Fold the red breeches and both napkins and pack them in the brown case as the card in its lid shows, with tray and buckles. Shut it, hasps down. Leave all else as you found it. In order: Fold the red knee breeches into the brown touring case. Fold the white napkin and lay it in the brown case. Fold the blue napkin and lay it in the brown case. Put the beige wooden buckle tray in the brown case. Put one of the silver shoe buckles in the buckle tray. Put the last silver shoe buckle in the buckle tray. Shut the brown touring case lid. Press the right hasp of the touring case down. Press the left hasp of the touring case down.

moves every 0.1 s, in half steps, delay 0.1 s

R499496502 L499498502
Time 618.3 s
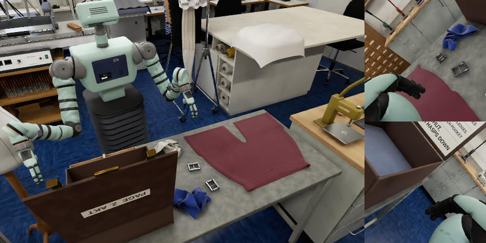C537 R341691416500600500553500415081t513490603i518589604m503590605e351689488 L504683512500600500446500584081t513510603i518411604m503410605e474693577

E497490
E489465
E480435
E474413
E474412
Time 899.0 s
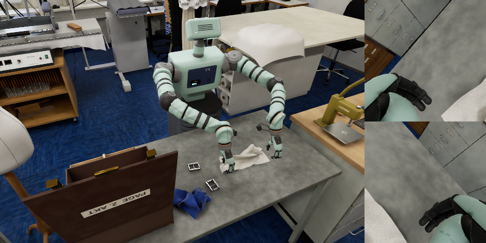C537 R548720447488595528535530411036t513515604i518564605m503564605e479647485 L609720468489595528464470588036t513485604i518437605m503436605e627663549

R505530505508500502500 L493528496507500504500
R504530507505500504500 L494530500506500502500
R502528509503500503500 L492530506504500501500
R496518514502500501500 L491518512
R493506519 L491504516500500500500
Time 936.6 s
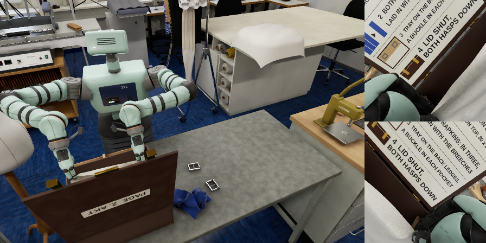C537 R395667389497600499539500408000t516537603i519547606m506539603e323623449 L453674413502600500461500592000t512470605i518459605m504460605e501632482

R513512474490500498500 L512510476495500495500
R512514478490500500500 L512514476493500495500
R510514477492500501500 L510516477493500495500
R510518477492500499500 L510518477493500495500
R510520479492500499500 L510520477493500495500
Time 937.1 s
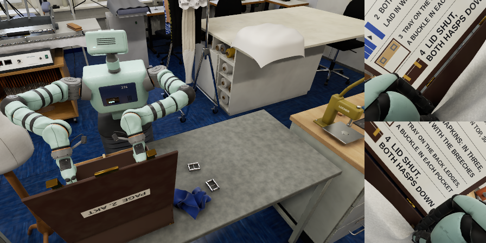C537 R399671381498600492539494408000t516537603i519547606m506539603e328627447 L456678405507600496461507592000t512470605i518459605m504460605e499636480

R512520480492500499500 L510520479495502495500
R510522479492500499500e520512491 L511520482495502495500
R509522481492498499500e518516491 L509522481492500497500
R509520481492498499500e518518491 L507522481492500497500
R509520481492500501500e520520491 L509522481495500495500
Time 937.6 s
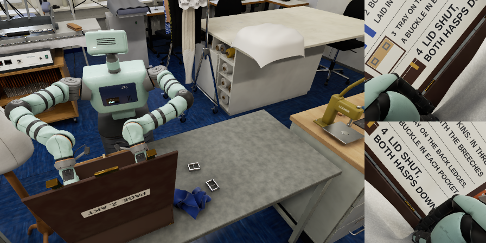C537 R402678374499599486539487409000t516537603i519547606m506539603e332631444 L458685398511599490462513592000t512470605i518459605m504460605e497642479

R509520483492500501500 L509522481495500495500
R507524483492500499500 L509524483494500497500
R509524483494500499500 L509524483494500497500
R509524483494500499500 L507524483495502495500
R509524485492500499500 L507526485495502495500
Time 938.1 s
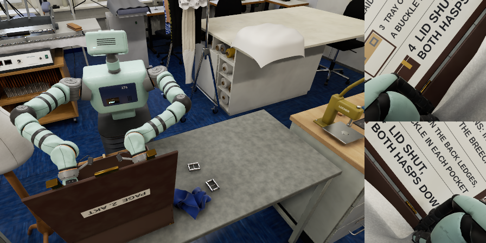C537 R404685368499598480540482410000t516537603i519547606m506539603e336636442 L461692392515598486463519591000t512470605i518459605m504460605e494647477

R506522487492500501500 L508522487494500497500
R506520489 L506518489494500497500
R503514492496498499500 L505514493
R503510496 L505510497496500497500
R502504500498500500500 L502504500
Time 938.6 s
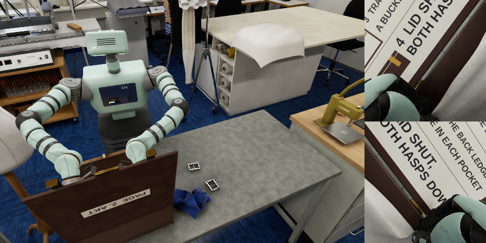C537 R406692363500597475540477411000t516537603i519547606m506539603e339641441 L463699387518597482464523590000t512470605i518459605m504460605e491651476

L500500502
hold
R500496502
hold
hold
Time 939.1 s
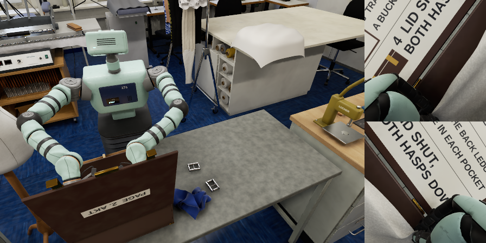C537 R406693363500597474540476411000t516537603i519547606m506539603e339642441 L463700387519596481465525590000t512470605i518459605m504460605e491652476

hold
L501496504
L501494504
hold
L501496504
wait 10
R499498508 L499498508502500502500
R498498514502500502500 L496500513504500503500
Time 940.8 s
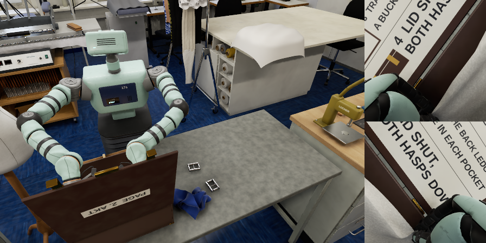C537 R406693363500597474540476411000t516537603i519547606m506539603e339642441 L463700387519596481465525590000t512470605i518459605m504460605e491652476

R495500517506500503500 L493500519508500503500
R494500523510502504500 L492500525510500504500
R491500529510502504500 L491502529512498504500
R491502531512500504500 L488502533512498504500
R488500533511502506500 L486500534512500504500
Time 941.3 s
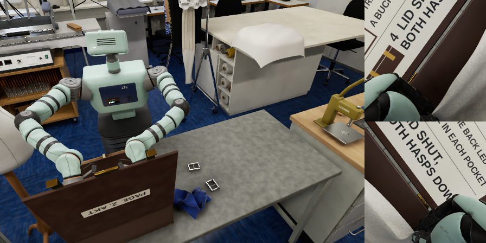C537 R404694368497598480540482410000t516537603i519547606m506539603e337641442 L461701392516598489463517592000t512470605i518459605m504460605e493652477

R488498535511502506500 L488498535513498504500
R488498536511502506500 L488498536513498504500e502490500
R488498536511502506500 L488496536512498504500
R488498535513500508500 L488496535513498504500
R488498535513500508500 L488500533513498504500
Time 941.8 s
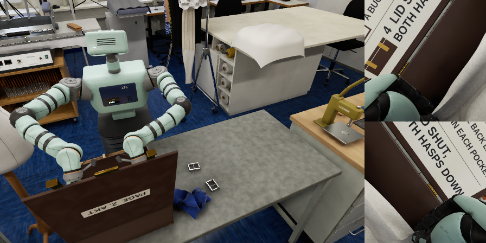C537 R401694377492599490539494408000t516537603i519547606m506539603e333638443 L457701402512599500462505592000t512470605i518459605m504460605e495649478

R488500535513502506500 L488504533515498505500
R488504533515502509500e504488501 L488508533517498505500
R489506531517502509500 L488512533517498505500
R491508531517504509500 L488516533517498505500
R491512529517504509500 L491518529517498505500
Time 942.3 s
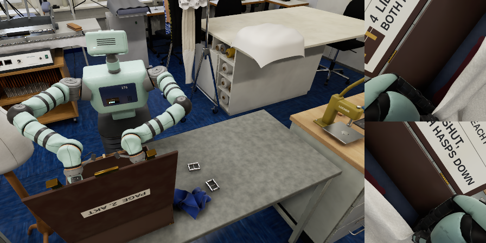C537 R397696386484599504538509408000t516537603i519547606m506539603e332634444 L453704411508599515460490591000t512470604i518459605m504460605e495649478

R492514525517502509500 L492520523517498505500
R493518519515502509500 L493520519515498505500
R495522517513502506500 L495518517513498504500
R495526515511502506500 L495520515513498504500
R496528513511502508500 L496522513513498504500
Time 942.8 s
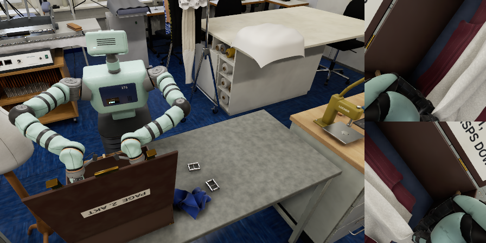C537 R395702392477596518534525409000t516537603i519547606m506539603e334635443 L451710417503595530459474588000t512470604i518459605m504460605e493652477

R496530512511502506500 L498520512512498504500
R499528508509502506500 L500518510510498504500
R499520506507500505500 L499514506508498503500
R499514504504500503500 L499508504
R501506504502500500500 L501502504502500500500
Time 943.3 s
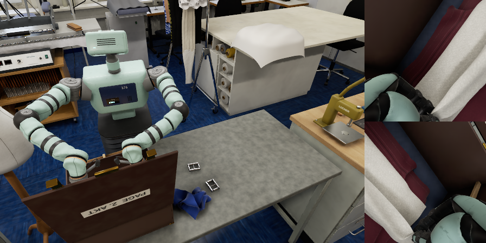C537 R393710394472592528531536412000t516537603i519547606m506539603e338639442 L450716419499592540459463583000t512470604i518459605m504460605e491655477

hold
hold
hold
R500500500 L500498500
R501504496 L500502500504498501500
R503508494502502502500 L502504498506498501500
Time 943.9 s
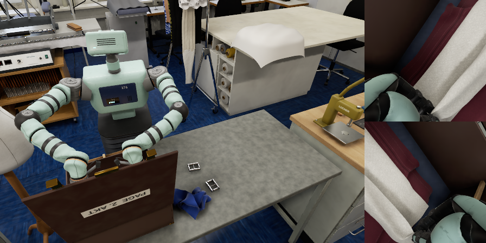C537 R394711394472592529531537412000t516537603i519547606m506539603e338640441 L450717419499591541459462583000t512470604i518459605m504460605e491656476

R506512491 L503506496506500501500
R506514487501500504500 L503508496508498501500
R508516487501500504500 L505508495510498502500
R509518485501500504500 L505508493510498502500
R507518485501500504500 L503508492510498502500
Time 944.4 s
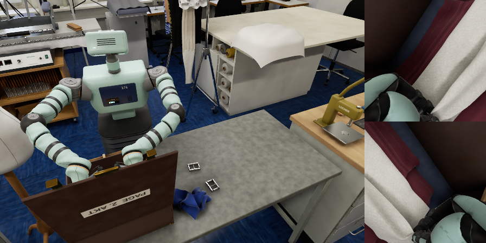C537 R395716391470590531529539413000t516537603i519547606m506539603e344644440 L450719418497588548458455579000t512470604i518459605m504460605e487658475

R507516485502502502500 L503508492510498502500
R509516485502502502500 L505508493510498502500
R509516483499500504500 L505508493510498502500
R509514483 L505508493510498502500
R507510485500500502500 L505506493510498502500
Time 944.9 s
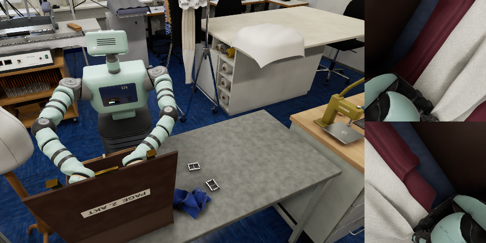C537 R397721386467589533527542413000t516537603i519547606m506539603e353650440 L451722415494582557458446573000t512470604i518459605m504460605e478660474

R506508489 L503504494508498501500
R505508493500500502500 L503502496506498501500
R503504496 L502500500504500501500
hold
hold
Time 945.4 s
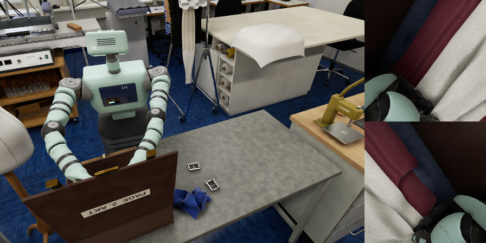C537 R399724382466588534526543414000t516537603i519547606m506539603e360654441 L452724412491577563458440568000t512470604i518459605m504460605e462661473

R501496504
hold
hold
hold
L503496509
hold
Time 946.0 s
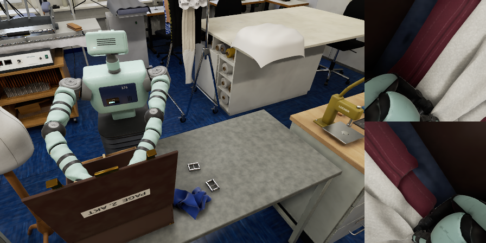C537 R399725382466588533526543414000t516537603i518547606m506539603e360654441 L452724412492577563458440568000t512470604i518459605m504460605e462661473

hold
hold
Lt504471486i498517491m500507495
Lt501491496i500499498m500494499
Lt500507500i500487500m500487500
Lt500511500i500484500m502483501
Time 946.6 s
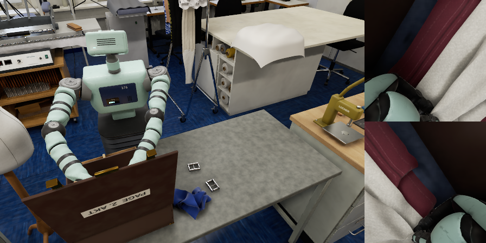C537 R399725382466588533526543413000t516537603i519547606m506539603e360654441 L452724412492577563458440568000t512469604i518458605m502459604e462661473

Lt500514501i500483500m501486501
Lt500508501i500491501m501493501
Lt500502500
R499496504
hold
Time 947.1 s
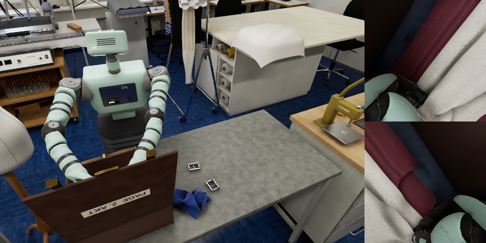C537 R399724382466588533526543413000t516537603i518547606m506539603e360654441 L452724412492577563458440568025t513480604i518443605m504442606e462661473

R499496504
Li500497500
hold
Lt500502500i500495500m499497499
R501488504498500500500 L499488506498500500500t500508500i500488500m499491499
R503480507496498499500 L499476504494500501500t500510500i500484500m499487499
R504470511492496499500 L501460506488502500500i500485499m500491500
R504460513488496498500 L501450506486502502500m501497500
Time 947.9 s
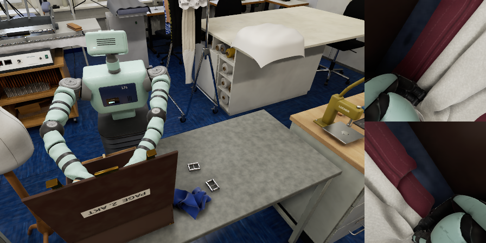C537 R399723382466589532527541413000t516537603i518547606m506539603e358653441 L452722412492579561458442569039t512485604i518433605m503434605e467660472

R506448515486496498500e476458498 L499440506482502501500i500501500
R507442517486494498500 L497434508480502501500i500506501
R507440517486494500500 L499436508481502503500
R510440516487494504500 L501440508481500505500
R512436514489494506500 L500442510481500507500i500502500
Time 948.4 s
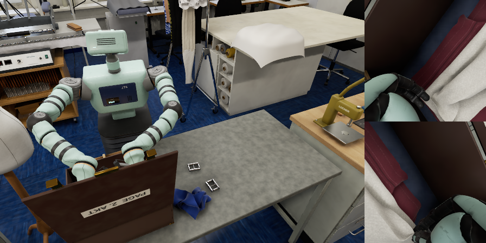C537 R401710385466592518532529410000t516537603i518547606m506539603e349641440 L451707412493588547459455579046t512490604i518430605m504431605e485652474

R512436516489492504500 L502444514483500507500i500501500
R512436516489492504500 L501446518483498505500
R511434518489494506500 L500446522483498505500
R511434518489494506500 L500450522483500507500
R512434516489494504500 L501454520483500507500
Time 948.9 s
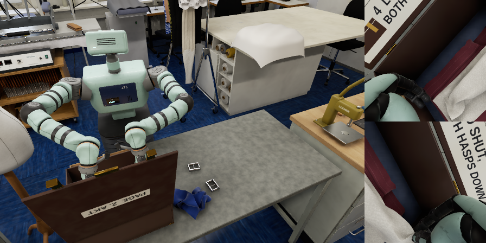C537 R404693388461592504537520409000t516537603i518547606m506539603e347630442 L451693415488595529461468586046t512490604i518432605m504431605e498645479

R512434514489492504500 L503456521483500505500
R512434514489492506500 L505458521483498507500
R510436516489492506500 L507462521484496510500
R510436516491492507500 L509464522486496514500
R510436514493492507500 L509464522487496516500
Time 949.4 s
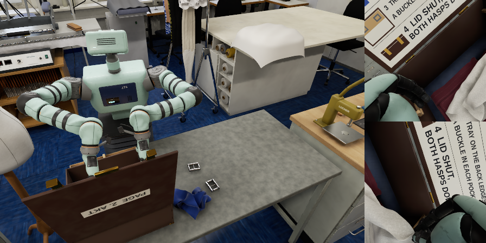C537 R407675392457590491543512410000t516537603i518547606m506539603e347620445 L452682420481597512461481590046t512490604i518432605m504431605e508640485

R510436514493492505500e510468512 L511466522488494514500
R510436514491492505500 L512466524486494514500
R510436514491492507500 L514468525485496516500
R510434514491492507500 L514470525488496514500
R508434513493492507500 L512472524488496514500
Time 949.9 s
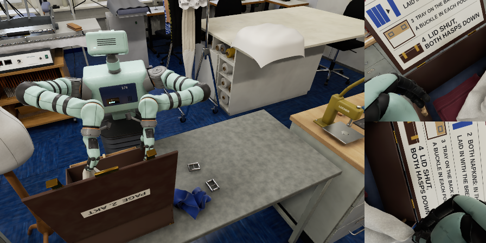C537 R410658395453586480550507413000t516537603i518547606m506539603e348611448 L455673426467594497459489590046t512490604i518432605m504431605e519640494

R506436513493492507500 L511476522487494516500
R506436513491492505500 L511478520485494516500
R506436511491490505500 L507480519486496514500
R504436511491492507500 L505482519487496516500
R502436511493494507500 L503486517487494516500
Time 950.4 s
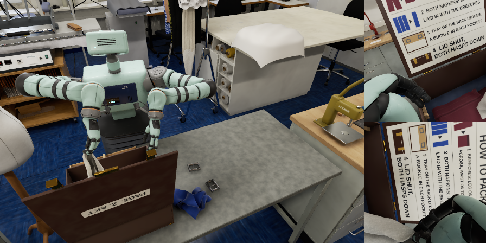C537 R412640397451582470556503418000t516537603i518547606m506538603e349604452 L458666431454587482456495589046t512490604i518432605m504431605e526641504

R504434511493492507500 L501486516487494518500
R502434511493492507500 L501486516489494518500
R500436510493492505500 L502488514489494518500
R500434510493494505500 L502490514487494518500
R501436508493494507500 L500490514487496516500
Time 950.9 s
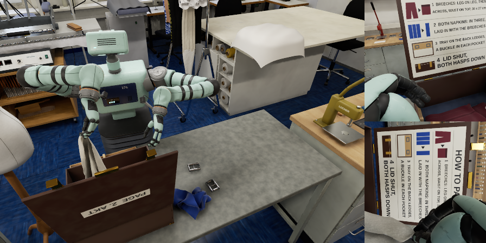C537 R413622399449576461562501422000t516537603i518547606m506538603e350598456 L459663434442575469451498587046t512490604i518432605m504431605e531644512

R501440508493494505500 L498492512489496514500
R499448508493494505500 L498496510489496514500
R497460506 L499496508492496511500
R497472504498496502500 L497496506495498507500
R497484504498498502500
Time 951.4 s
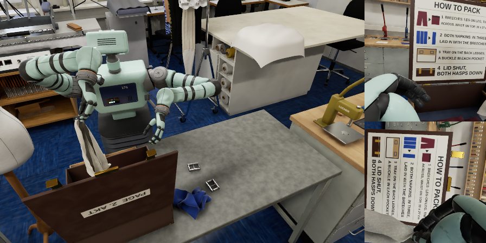C537 R413608401447572454566500425000t516537603i518547606m506538602e353594459 L459661437434563459447500585046t512490604i518432605m504431605e534648517

hold
hold
hold
hold
L496498501
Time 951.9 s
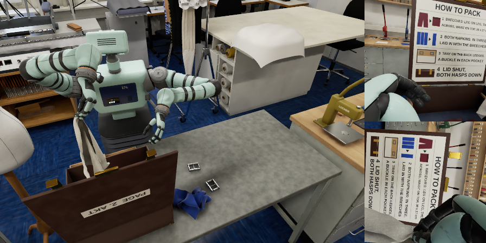C537 R413606401447571453566500425000t516537603i518547606m506538602e353594460 L459661437433562459447500585046t512490604i518432605m504431605e534649518

R496498501
hold
hold
hold
hold
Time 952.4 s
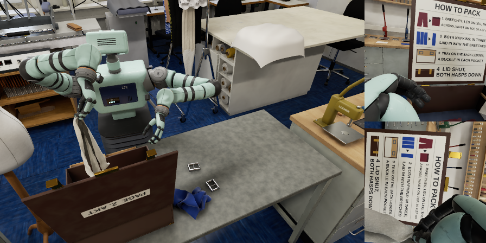C537 R413606401447571453566500425000t516537603i518547606m506538602e353594460 L458661437433562459447500585046t512490604i518432605m504431605e534649517

hold
hold
hold
hold
hold
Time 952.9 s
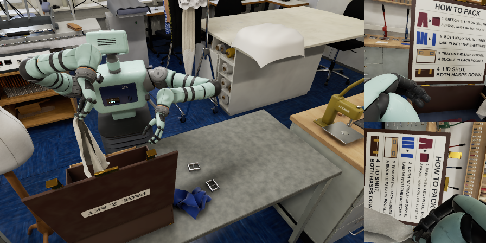C537 R413606401447571453566500425000t516537603i518547606m506538602e353594460 L458661437433562459447500585046t512490604i518432605m504431605e534649517

hold
hold
hold
hold
hold
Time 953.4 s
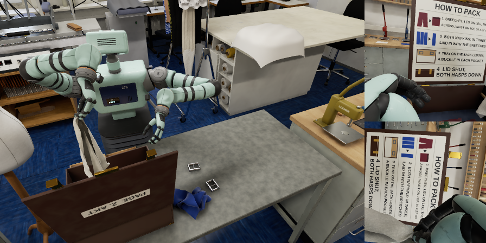C537 R413606401447571453566500425000t516537603i518547606m506538602e353594460 L458661437433562459447500585046t512490604i518432605m504431605e534649517

hold
hold
hold
hold
hold
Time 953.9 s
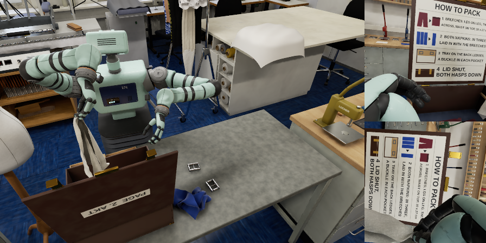C537 R413606401447571453566500425000t516537603i518547606m506538602e353594460 L458661437433562459447500585046t512490604i518432605m504431605e534649517

hold
L496496499500500502500
L489498490499506504500
L482502477497514506500
L474504461496522510500
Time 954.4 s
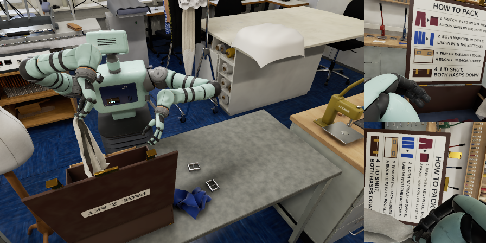C537 R413606401447571453566500425000t516537603i518547606m506538602e353594460 L457662435430560461450499587046t512490604i518432605m504431605e534650517

L468506450494528513500
L465508445493530515500
L465508445495530515500
L465506445495532515500
L466504446493530517500
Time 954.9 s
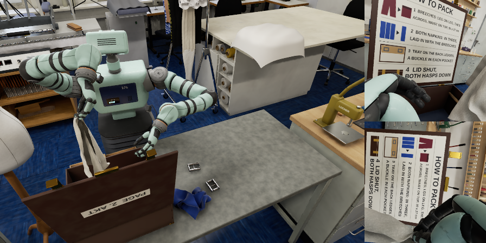C537 R413606401447571453566500425000t516537603i518547606m506538602e353594460 L448664421415549480476498597046t512490604i518432605m504431605e528657508

L473504457494522513500
L479502470494516509500
L486498486
L496496497498502502500
hold
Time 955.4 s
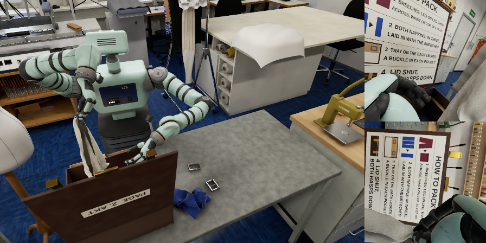C537 R413606401447571453566500425000t516537603i518547606m506538602e353594460 L442665412409541493493500600046t512490604i518432605m504431605e521662499

hold
L498498502
R498498502500498500500
R498496502500496500500 L499498504
R495494503500492500500 L501496506
R495494507500486498500 L503494507500498500500
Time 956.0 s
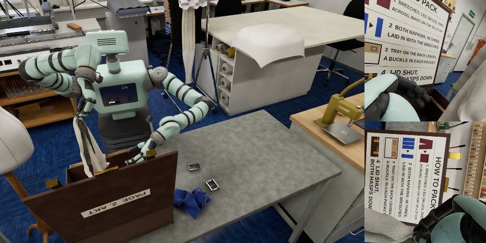C537 R413606401448571452568500426000t516537603i518547606m506538602e352594460 L442665412409540493493501600046t512490604i518432605m504431605e521663499

R493494507500482498500 L503494509
R493492507502478498500 L502494511502498500500
R493492507502476498500 L504494511
R493492505502476500500 L505494509500498500500
R493492505502476500500 L505496509
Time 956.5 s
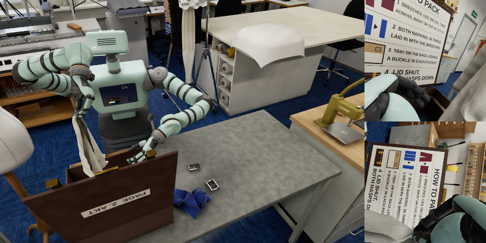C537 R412605402458572444580500440000t516537603i518547606m506538602e345596458 L444664414409540492491500600046t512490604i518432605m504431605e523662501

R493492507502474498500i497472484 L505496509500498500500
R493494507502474498500e472512495 L505494509
R493492507502476498500 L505492509500498498500
R492492509502476498500 L505492509
R493494507500474498500 L503496509500498500500
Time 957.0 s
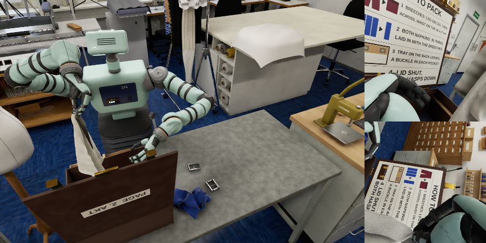C537 R411604402472573437592501460000t516538603i518547606m505537602e337599457 L446664415409541490489500599046t512490604i518432605m504431605e525660503

R493494505500474498500 L503496507500496500500
R493494505502474498500 L501494504
R493494507502474498500 L501494506500498500500
R495494507502476500500 L501494506
R493494507502476500500 L501494504
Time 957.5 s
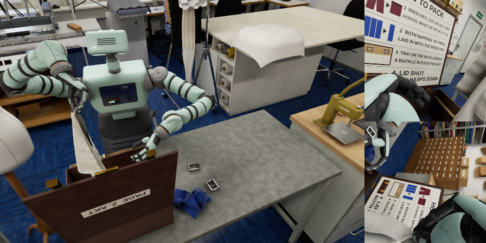C537 R410603403490574433599500485000t516538603i519547606m505537602e332604456 L447663417410541488486499599046t512490604i518432605m504431605e526659504

R493496507502474500500 L501494504500498500500
R495496507502474500500
R495494507504476501500 L499496504
R495494507504476501500 L501496504
R495496507502474500500 L501496504500498500500
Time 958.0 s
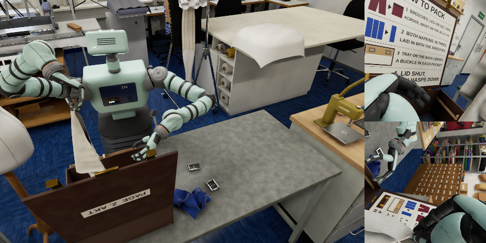C537 R409602405505575434600501508000t516538603i519547606m505537602e329607454 L447663417410541487485499599046t512490604i518432605m504431605e526659505

R495496507502474500500
R495496507502476500500 L500494502
R495496507502476500500
R495494507502474500500 L501496504500498500500
R497496508504474501500 L501496504
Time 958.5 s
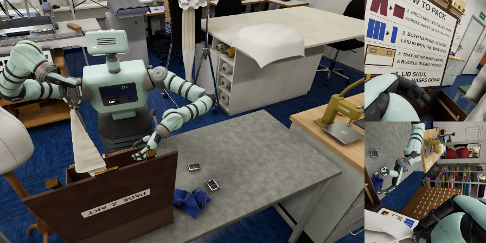C537 R409602406520577439595501532000t516538603i519547606m505537602e329611452 L448662417410541486484499599046t512490604i518432605m504431605e527659505

R497496508502476500500
R497496508502476500500
R495498505502478502500 L500496502498498500500
R495498505502482502500
R497496506502486500500 L499496504
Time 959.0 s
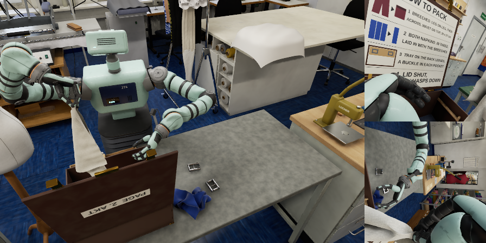C537 R408601408533578447584500554000t516538603i519547606m505537602e332612450 L448662417410541485483500599046t512490604i518432605m504431605e527658506

R499496506502490500500
hold
hold
L498496502
hold
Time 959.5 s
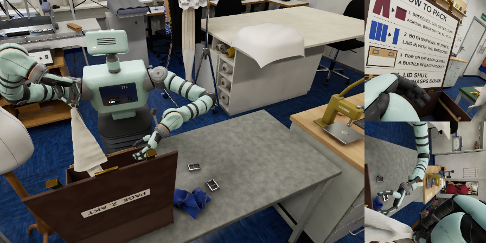C537 R408601408537579451580500560000t516538603i519547606m505537602e334612450 L448662417410541484483500598046t512490604i518432605m504431605e527658506

hold
hold
hold
hold
hold
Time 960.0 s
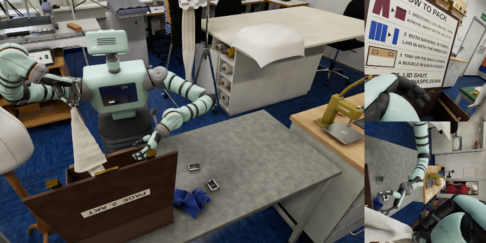C537 R408601408537579451580500560000t516538603i519547606m505537602e334612450 L448662417410541484483500598046t512490604i518432605m504431605e527658506

hold
hold
hold
hold
hold
